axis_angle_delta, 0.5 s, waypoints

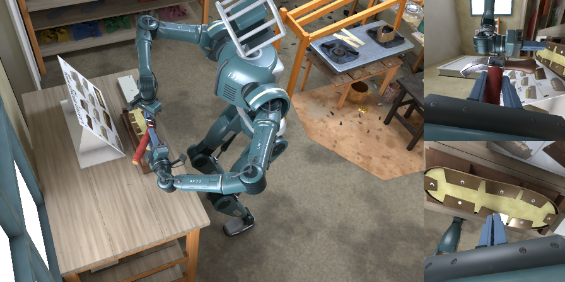R 435 -58 121, 0 -1 -100, 50 -86 1, 2. L 483 126 250, -3 -99 17, 20 -17 -96, 29. Base. Camera 763 1140 1476, -30 -57 -77, -91 40 7

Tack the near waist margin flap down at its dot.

right position: -0.2 -0.1 -0.9; rotation: 0.53 0.85 -0.01 0.8; gripper: 0.0
left position: -0.1 -0.1 0.1; rotation: 0.28 0.96 0.01 0.5; gripper: 0.0
base: 0.0 0.0 0.0
